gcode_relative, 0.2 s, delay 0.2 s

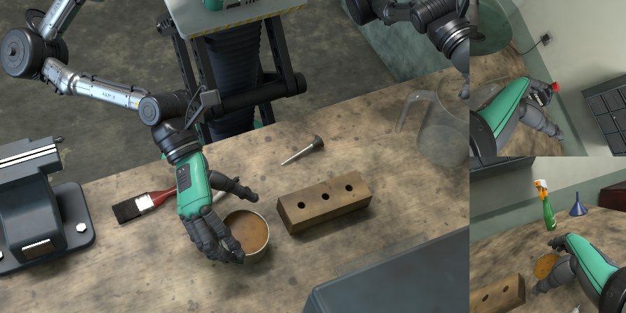R 506 -192 61, 53 59 -60, 79 -60 11, 95, tips 15 -8 124, 21 102 125, 4 102 125, -13 102 122, -28 101 103. L 541 199 220, 80 -60 9, -61 -78 16, 96, tips 15 12 123, 21 -106 124, 4 -106 125, -13 -107 122, -28 -104 102. Camera 856 -369 832, -51 23 -83, 38 93 2

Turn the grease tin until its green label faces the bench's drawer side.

T1 G91 G1 X0.5 Y0.5 Z-9.8 A-0.1 B-0.1 C4.0 S95.1
